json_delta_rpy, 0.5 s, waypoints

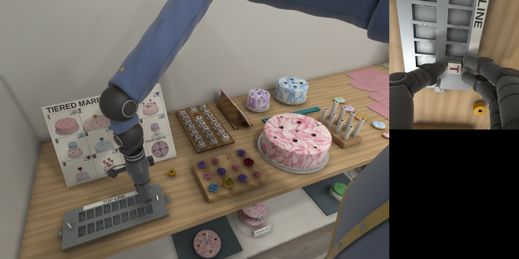R 678 -23 893, 1 -1 -100, 84 -55 2, 27, tips 0 -25 177, 15 24 178, -15 24 178. Camera 244 271 1563, 46 -62 -64, -82 -57 -3

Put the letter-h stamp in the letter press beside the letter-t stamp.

{"arm": {"position": {"x": -3.5, "y": -23.4, "z": 45.4}, "rotation": {"roll": -0.1, "pitch": 0.4, "yaw": -14.7}, "thumb": {"thumb_x": 0.0, "thumb_y": -0.1, "thumb_z": 0.0}, "index": {"index_x": 0.0, "index_y": 0.3, "index_z": 0.0}, "middle": {"middle_x": 0.0, "middle_y": 0.3, "middle_z": 0.0}}}
